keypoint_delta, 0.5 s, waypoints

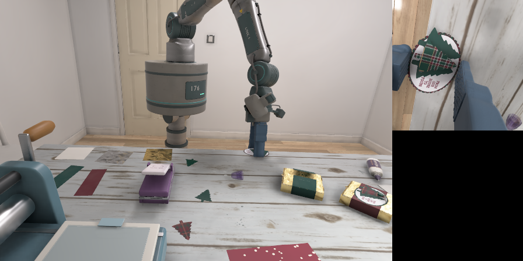R 211 310 666, 0 97 -23, -1 -23 -97, 58. Camera 322, 1 34 94, 100 -3 0

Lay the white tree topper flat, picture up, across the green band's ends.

R514446469495500489513499500
